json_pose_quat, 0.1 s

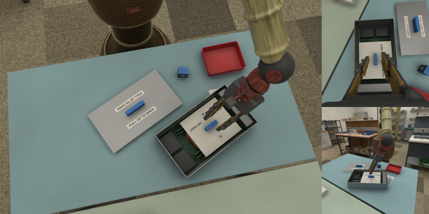R 744 152 124, 16 -39 -91, -94 -35 -1, 41. Camera 873 -80 914, -27 8 -96, 28 96 1
{"arm": {"position": [0.744, 0.152, 0.124], "rotation": [0.119, 0.800, -0.559, 0.181], "gripper": 0.041}}

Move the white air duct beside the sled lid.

{"arm": {"position": [0.744, 0.152, 0.110], "rotation": [0.121, 0.801, -0.559, 0.177], "gripper": 0.027}}
